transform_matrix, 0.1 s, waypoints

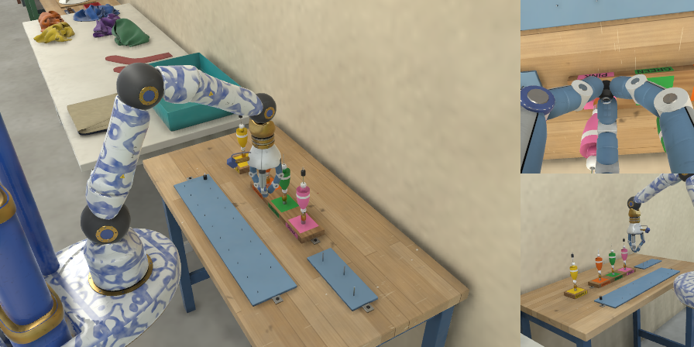R 473 -111 166, 0 0 -100, 80 59 0, 7, tips 0 -13 146, 10 5 147, -10 6 146. Base. Camera -287 -910 979, 56 60 -57, 71 -71 -5
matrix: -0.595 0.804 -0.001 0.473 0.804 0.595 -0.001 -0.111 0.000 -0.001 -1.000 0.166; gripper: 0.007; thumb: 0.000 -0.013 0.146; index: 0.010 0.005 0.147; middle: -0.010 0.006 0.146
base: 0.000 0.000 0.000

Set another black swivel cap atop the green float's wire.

matrix: -0.636 0.772 -0.001 0.539 0.772 0.636 -0.001 -0.087 0.000 -0.001 -1.000 0.226; gripper: 0.000; thumb: 0.000 -0.002 0.141; index: -0.004 -0.002 0.139; middle: 0.004 -0.002 0.138
